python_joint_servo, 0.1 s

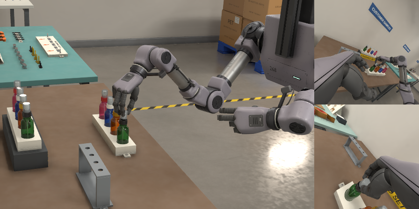R joints 45 -9 90 4 -91 -15, 672 -169 149, 15 4 -99, 93 34 15, 17, tips 15 30 124, 22 62 125, 5 63 125, -12 42 56, -28 40 51. L joints 25 42 115 100 -71 44, 501 202 251, -26 -90 -34, -96 28 0, 63, tips 15 -8 125, 24 -86 125, 5 -86 126, -11 -40 66, -27 -38 59. Torso joints 388. Base. Camera 1465 1259 787, -51 -79 -35, -85 53 5
right.servo_j([0.782, -0.158, 1.572, 0.077, -1.584, -0.254])
right.gripper.move(0.017)
right.move_thumb(0.015, 0.030, 0.124)
right.move_index(0.022, 0.062, 0.125)
right.move_middle(0.005, 0.063, 0.125)
right.move_ring(-0.012, 0.042, 0.056)
right.move_little(-0.028, 0.040, 0.051)
left.servo_j([0.442, 0.732, 2.011, 1.753, -1.243, 0.774])
left.gripper.move(0.063)
left.move_thumb(0.015, -0.008, 0.125)
left.move_index(0.024, -0.086, 0.125)
left.move_middle(0.005, -0.086, 0.126)
left.move_ring(-0.011, -0.040, 0.066)
left.move_little(-0.027, -0.038, 0.059)
torso.move(0.388)
base.move(0.000, 0.000, 0.000)

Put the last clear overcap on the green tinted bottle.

right.servo_j([0.845, -0.161, 1.476, 0.052, -1.649, -0.246])
right.gripper.move(0.003)
right.move_thumb(0.016, 0.043, 0.121)
right.move_index(0.021, 0.056, 0.123)
right.move_middle(0.005, 0.057, 0.122)
right.move_little(-0.027, 0.040, 0.051)
left.move_ring(-0.012, -0.041, 0.065)
